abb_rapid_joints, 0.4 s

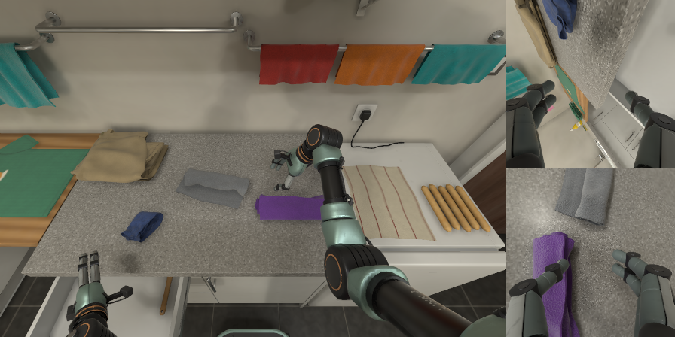R joints 30 -7 76 20 -95 4, 602 -81 250, 15 45 -88, 99 0 17, 64, tips 0 -41 146, 12 40 147, -12 40 147. L joints -53 24 128 -48 -53 62, 290 429 217, 64 56 -53, -64 1 -77, 104, tips 0 61 146, 12 -60 146, -12 -60 147. Torso joints 871. Base. Head 0 50. Camera 129 1 868, 64 0 -77, 0 -100 0
T_ROB_R: MoveAbsJ [29.9,-6.9,75.9,20.1,-94.8,4.1], vmax, fine, tool0;
T_ROB_R: g_MoveTo 64.1;
T_ROB_R: Set_thumb [0.0,-41.3,145.8];
T_ROB_R: Set_index [11.5,39.8,147.0];
T_ROB_R: Set_middle [-11.5,39.8,147.0];
T_ROB_L: MoveAbsJ [-53.2,23.9,128.2,-47.7,-52.8,62.3], vmax, fine, tool0;
T_ROB_L: g_MoveTo 103.7;
T_ROB_L: Set_thumb [0.0,60.9,145.7];
T_ROB_L: Set_index [11.5,-59.7,146.4];
T_ROB_L: Set_middle [-11.5,-60.1,147.0];
Set_torso [871.4];
Set_base [0.0,0.0,0.0];
Set_head [0.0,50.4];

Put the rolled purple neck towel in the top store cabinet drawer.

T_ROB_R: MoveAbsJ [28.4,-7.2,79.1,17.5,-97.8,4.9], vmax, fine, tool0;
T_ROB_R: g_MoveTo 110.1;
T_ROB_R: Set_thumb [0.0,-64.0,145.8];
T_ROB_R: Set_index [11.5,63.0,146.9];
T_ROB_R: Set_middle [-11.5,62.9,146.9];
T_ROB_L: MoveAbsJ [-43.0,21.6,132.9,-30.4,-56.8,41.6], vmax, fine, tool0;
T_ROB_L: g_MoveTo 104.2;
T_ROB_L: Set_thumb [0.0,61.1,145.6];
T_ROB_L: Set_index [11.5,-59.8,146.7];
T_ROB_L: Set_middle [-11.5,-60.4,146.9];
